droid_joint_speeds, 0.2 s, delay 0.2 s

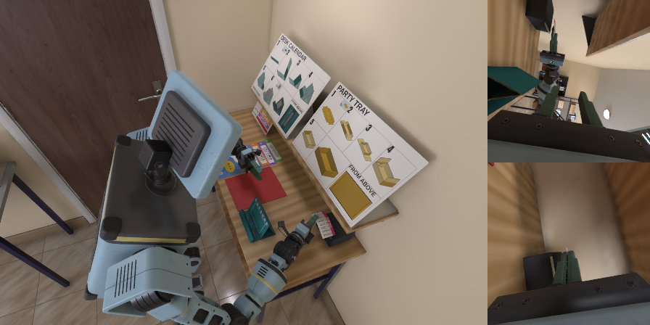R joints 57 16 -42 88 9 -13 112, 662 -20 116, 82 58 -3, 3 2 100, 0. L joints 40 61 -26 114 -32 37 2, 468 191 201, 33 -95 1, -1 1 100, 39. Torso joints 396. Base. Camera 254 -513 1106, 13 65 -75, 98 -20 0

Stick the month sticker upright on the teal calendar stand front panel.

[0.18, 0.46, -0.34, 0.51, 0.39, -0.01, 0.10, 1.00, 0.01, 0.00, -0.01, 0.01, -0.01, -0.02, 0.01, 0.65, -0.001, 0.000, 0.000, 0.00]
